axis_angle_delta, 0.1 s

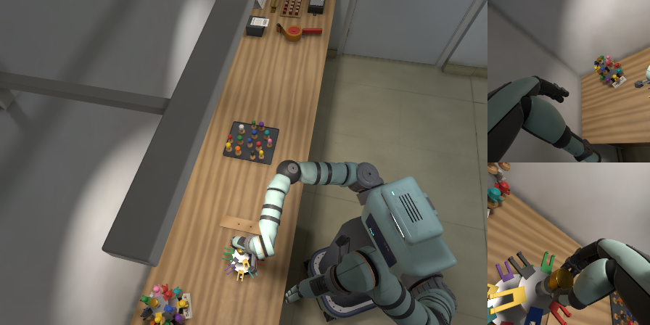R 609 -140 260, -1 0 -100, 67 -75 -1, 25, tips 13 20 104, 19 58 105, 4 57 105. L 487 113 640, 0 0 -100, -100 0 0, 81, tips 13 10 103, 18 -89 104, 3 -90 105. Base. Camera 626 193 1498, -10 -49 -87, -95 30 -6

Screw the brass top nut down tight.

right position: 0.1 -0.1 0.0; rotation: -0.01 -0.02 -1.00 26.1; gripper: 1.0; thumb: 0.1 1.2 -0.3; index: -0.1 -0.8 -0.2; middle: 0.0 -0.4 -0.1
left position: 0.0 0.0 0.0; rotation: -0.97 -0.19 -0.13 0.1
base: 0.0 0.0 0.0
